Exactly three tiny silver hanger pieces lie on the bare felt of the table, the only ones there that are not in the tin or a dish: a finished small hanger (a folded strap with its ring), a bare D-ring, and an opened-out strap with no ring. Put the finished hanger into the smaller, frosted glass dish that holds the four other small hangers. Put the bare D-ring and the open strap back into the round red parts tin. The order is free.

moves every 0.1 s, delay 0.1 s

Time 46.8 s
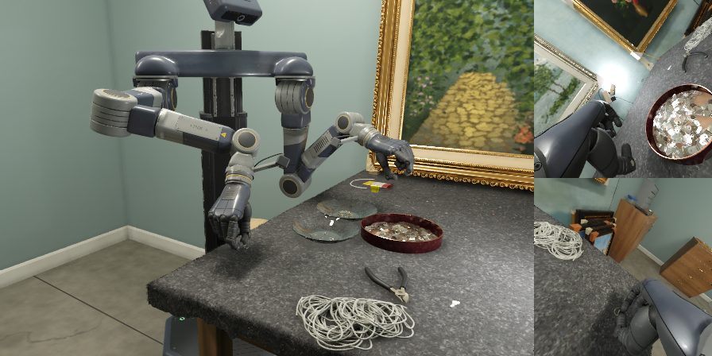C514 R487587447515598491462497408000t518536606i519555608m507545562r490543556l478542551e415518470 L592566507544586474464543583019t517476607i517430608m506456574r490460566l478461559e525588582

R534480525491495493500
R538484529490495493500e534499502
R541489532490495493500e541500504
R542493532490495494500e544504507
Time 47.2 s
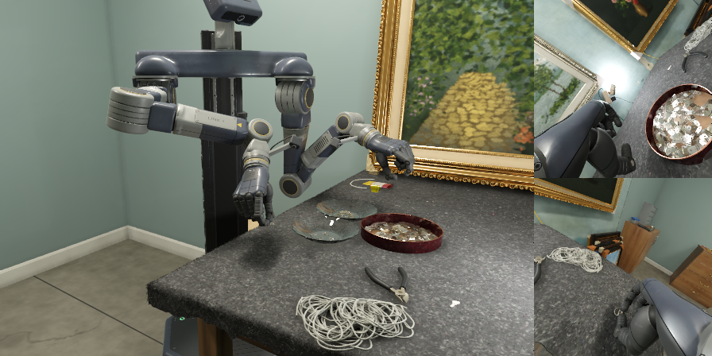C514 R502580457525595480468488406000t518536606i519555608m507545562r490543556l478542551e424517471 L592566508544586474464543583019t517476607i517430608m506456574r490460566l478461559e524588582

R542498532490495494500e545507510
R542501532489495494500e545511514
R541507532489495494500e547513519
R539513530490495494500e542515521
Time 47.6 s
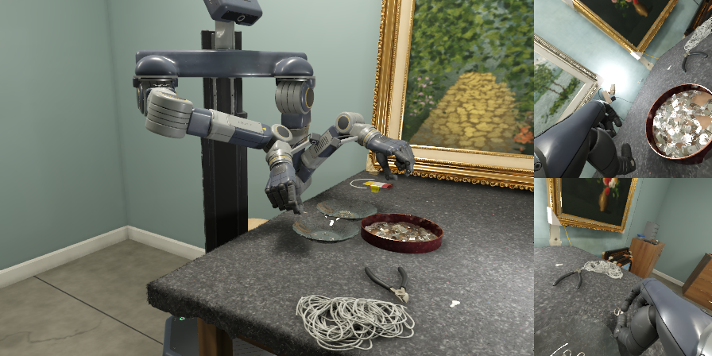C514 R524580472536587466474474407000t518536606i519555608m507545562r490543556l478542551e449522477 L592566508544586474464543583019t517476607i517430608m506456574r490460566l478461559e524587582

R532519525495494494500e530515518
R524523519501492496500
R515523511504492499500
R508522506506493502500
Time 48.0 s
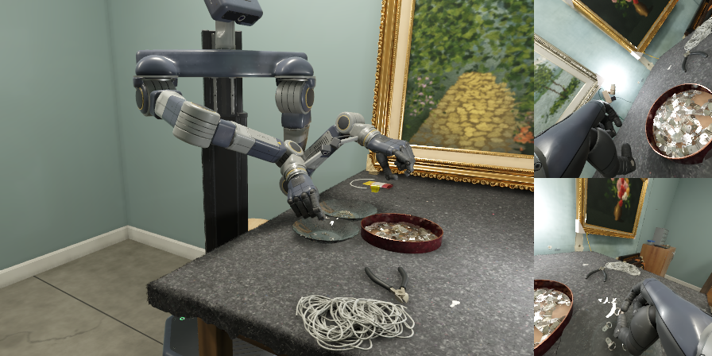C514 R536589480544584469482474405000t518536606i519555608m507545562r490543556l478542551e457528483 L592566508544586474464543583019t517476607i517430608m506456574r490460566l478461559e524587582

R504517503505494502500
R501512502504496501500t500504498i501497499
R499507501502498500500t500501499i500499499
R499504500t500499500i500501500e499499499
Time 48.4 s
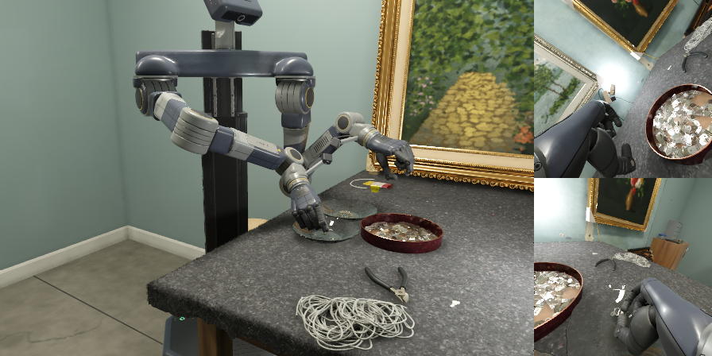C514 R537595482544587476489479403000t518536606i519555608m507545562r490543556l478542551e456530483 L592566508544586474464543583019t517476607i517430608m506456574r490460566l478461559e524587582

Rt500497500i499502500
Rt500496500i499504500
Rt500496500i499506500m500499504r500499504l501498502
Rt500498500i499505500m500499506l501497503
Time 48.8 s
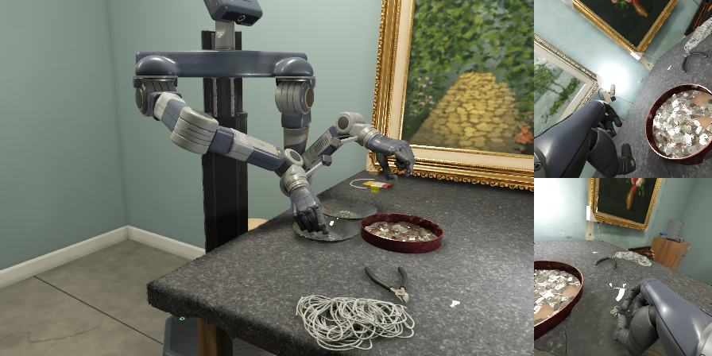C514 R537596481544587477489479403004t518533606i518558608m507545563r490543556l478542551e456530483 L592566508544586474464543583019t517476607i517430608m506456574r490460566l478461559e525588582

Rm500500507r500498507l501498505
Rt500497500i500505500m500500506r500500504
R499495501498498500500t499490500i499512500m500500506r500501503l500500503
R498491501497496500500t499490500r500500502
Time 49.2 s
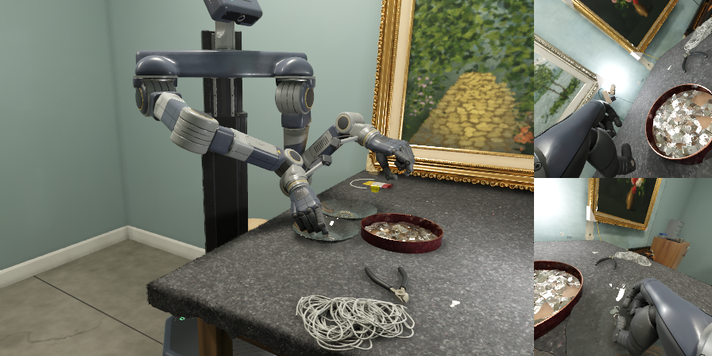C514 R537596482544587477489479403009t518530606i518564608m507544571r490541563l479539556e456530483 L592566508544586474464543583019t517476607i517430608m506456574r490460566l478461559e525588582

R497483500495494501500t499492501i499507500l500500502
R496476499494493501500e494482493
R491467496494494501500t500499500r500499501l501500502e489475490
R486462493494494501500e481473487
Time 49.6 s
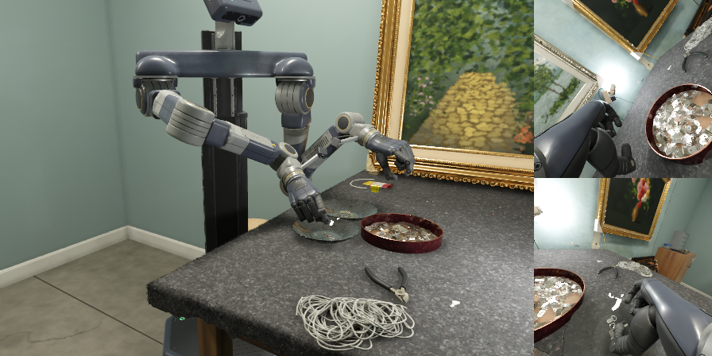C514 R535585480546585473499470404023t517520607i517573608m507544574r490541564l478539559e453522479 L592566508544586474464543583019t517476607i517430608m506456574r490460566l478461559e525588582

R482461490495494501500r500499501e475472486
R480462489495494500500r500500501e473471488
R482467490496495500500r500500501e476474492
R485472493497497501500
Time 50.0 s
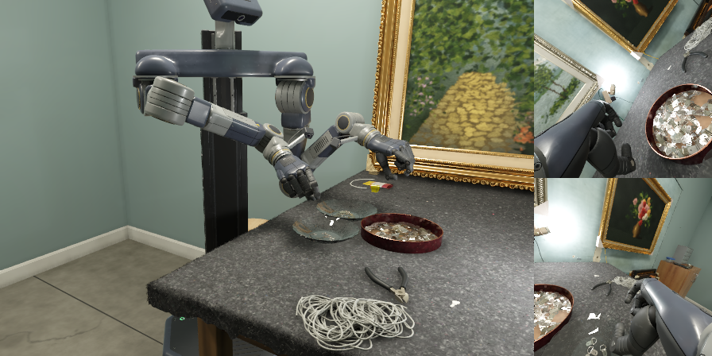C514 R528569476547583471508464407023t517521606i517573608m507544574r490540566l479539560e442510474 L592566508544586474464543583019t517476607i517430608m506456574r490460566l478461559e524587582

R489479495498498501500
R493485497
R497492499
hold
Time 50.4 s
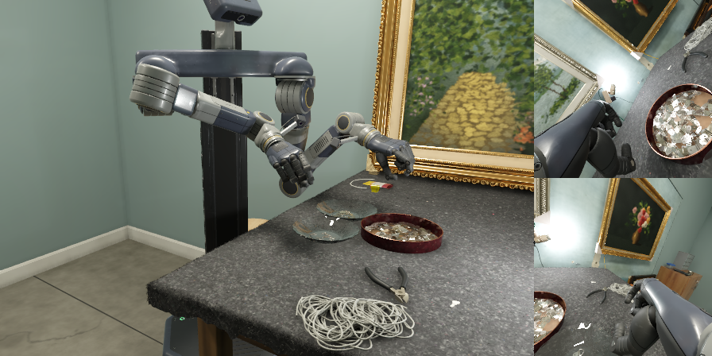C514 R525562474547583471510462408023t517521606i517573608m507544574r490540566l479539560e437506473 L592566508544586474464543583019t517476607i517430608m506456574r490460566l478461559e524587582

hold
hold
hold
hold
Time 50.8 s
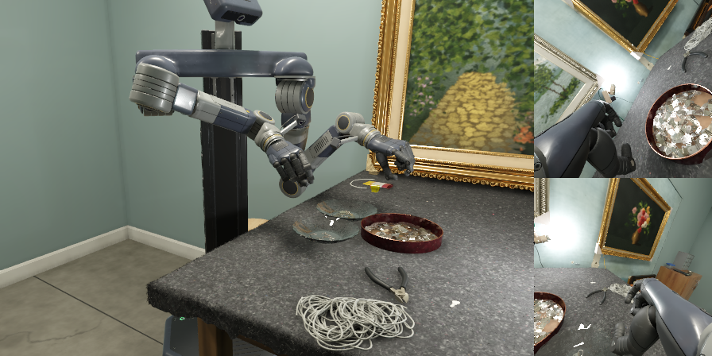C514 R525562474547583471510462408023t517521606i517573608m507544574r490540566l479539560e437506473 L592566508544586474464543583019t517476607i517430608m506456574r490460566l478461559e524587582

hold
hold
hold
hold
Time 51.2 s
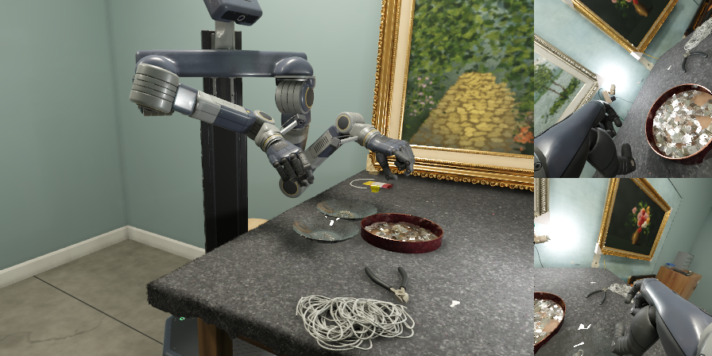C514 R525562474547583471510462408023t517521606i517573608m507544574r490540566l479539560e437506473 L592566508544586474464543583019t517476607i517430608m506456574r490460566l478461559e524587582

done
